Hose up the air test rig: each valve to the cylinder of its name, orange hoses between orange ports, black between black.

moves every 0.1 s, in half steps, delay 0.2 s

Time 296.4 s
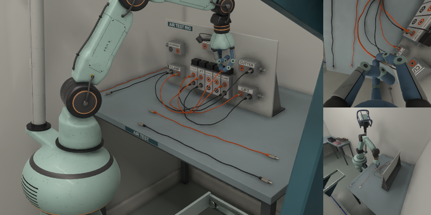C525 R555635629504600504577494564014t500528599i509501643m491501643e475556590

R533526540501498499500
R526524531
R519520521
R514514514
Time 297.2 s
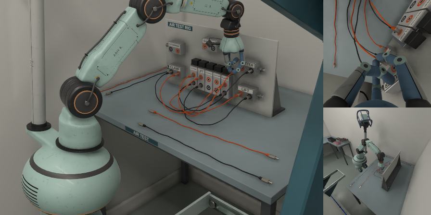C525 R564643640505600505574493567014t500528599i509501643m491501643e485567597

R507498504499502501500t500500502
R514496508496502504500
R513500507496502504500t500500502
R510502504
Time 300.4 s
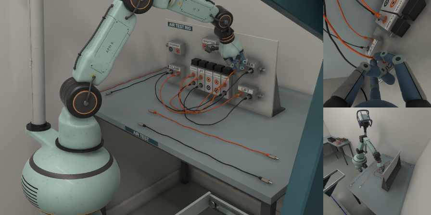C525 R570641644533590529568456559018t500528600i508494641m490494641e476557591

Ri491508498m511508498
hold
hold
R504500504
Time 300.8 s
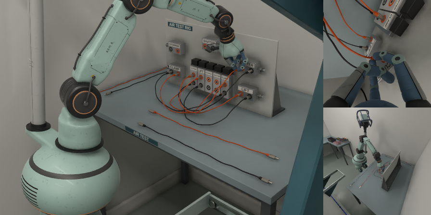C525 R571641645533590529568456559019t500528602i509492640m490493640e476557591

R500502500500500500500
R497502497497500503500
R494500494
R493500493499500501500
R491502492497500503500
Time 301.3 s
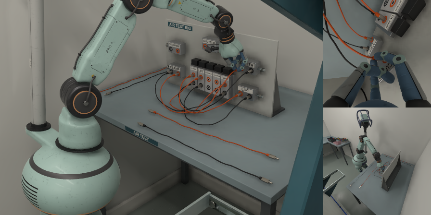C525 R570642644532591528568458559016t500528602i509497642m491497641e475557591

hold
hold
hold
hold
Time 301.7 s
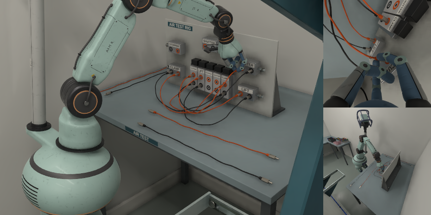C525 R569642643531591527569459560015t500528602i509502643m491502643e475556591

R499498499t500500497i506504499m493504499
Rt500500498i507504499
Ri507504499m493504499
Ri508505501m492505501
Rt500500501i503503503m498503503
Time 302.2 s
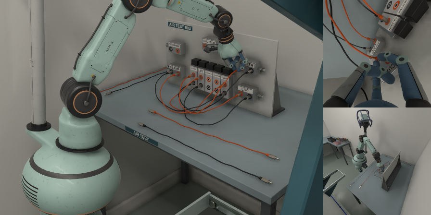C525 R568642642531591527569459560022t500528600i514505642m486505642e475556591

Ri499502503m501501503
Rt500500502i497500502m504500502
Ri497500502m502500502
hold
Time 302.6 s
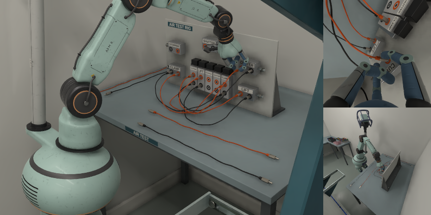C525 R568642642531591527569459560029t500528601i517509645m483509645e475556591

Rm500500501
hold
hold
R496504496501496499500
R493508490503494497500
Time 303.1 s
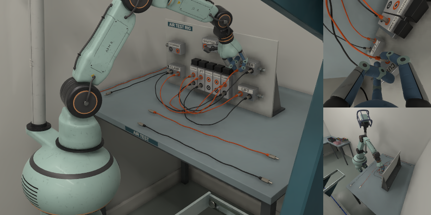C525 R568642642531591527569459560026t500528602i515509647m485509646e475556591

R493508487503494497500
R493508490503494497500
R494506494
hold
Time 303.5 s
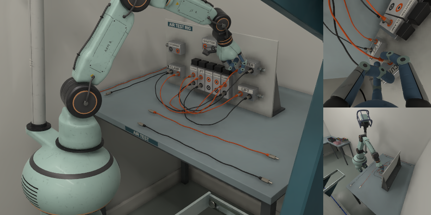C525 R567644640531590530565456562026t500528602i515509647m485509646e473555589

hold
hold
Ri493496500m507496500
Ri486492493m513493493
Ri486492492m514492493
